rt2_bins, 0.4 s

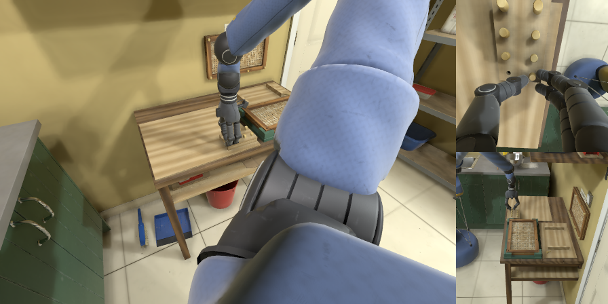R 393 -675 56, 1 0 -100, -81 59 0, 13, tips 0 -18 177, 15 17 178, -15 17 178. Base. Head -63 42. Camera 90 -83 583, 34 -66 -67, -89 -45 0

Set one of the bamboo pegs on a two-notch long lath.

0 128 128 128 128 128 128 250 128 130 128 128 128 128 128 124 128 128 128 128 128 128
